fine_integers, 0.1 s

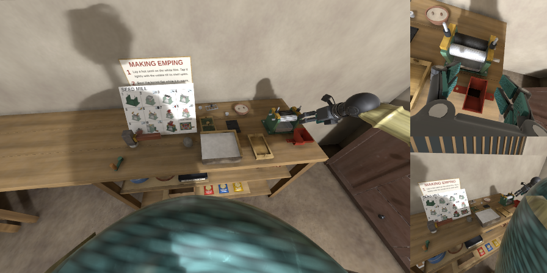R 739 -456 179, 56 12 -82, 20 -98 0, 82. Camera 126 10 674, 63 10 -77, 15 -99 0
73863,-45609,17944,-29205,-2957,-9224,8196

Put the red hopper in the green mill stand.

72855,-46963,15484,-29163,-3076,-9208,8198
